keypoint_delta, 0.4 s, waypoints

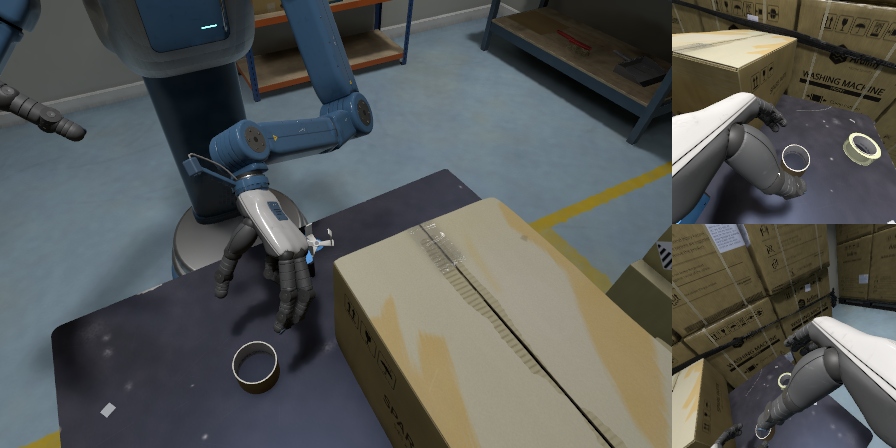R -391 313 387, 73 59 -35, -41 -4 -91, 136, tips 21 -15 175, 30 148 177, 6 149 178, -18 150 173, -40 147 146. L -153 620 380, -31 75 -58, -87 1 49, 112, tips 22 0 176, 33 -133 178, 9 -133 178, -14 -57 94, -31 -56 85. Camera 1521, -1 74 67, 100 1 0

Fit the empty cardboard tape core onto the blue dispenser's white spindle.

R500500500 L499507495499500503499501502i500500500m501500500r500500500l500500500
